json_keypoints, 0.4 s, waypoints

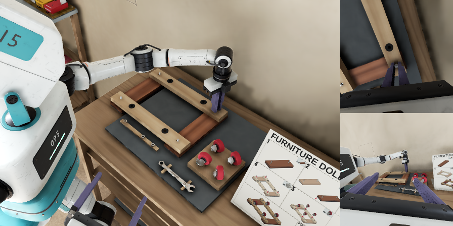R 353 -68 255, 15 99 -7, 94 -16 -29, 128. L 563 487 68, 0 0 -100, 70 72 0, 12. Base. Camera 585 -518 1076, -15 67 -73, 98 22 1
{"right": {"points": [335.0, -186.4, 263.0, 283.2, -56.0, 276.5, 422.6, -80.1, 232.9]}, "left": {"points": [563.4, 487.0, 188.4, 574.6, 498.7, 68.5, 552.3, 475.6, 68.4]}, "base": [0.0, 0.0, 0.000]}

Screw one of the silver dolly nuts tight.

{"right": {"points": [334.9, -186.6, 263.1, 283.1, -56.1, 276.5, 422.4, -80.2, 232.9]}, "left": {"points": [562.5, 486.5, 188.4, 575.9, 491.8, 68.5, 549.5, 481.4, 68.4]}}
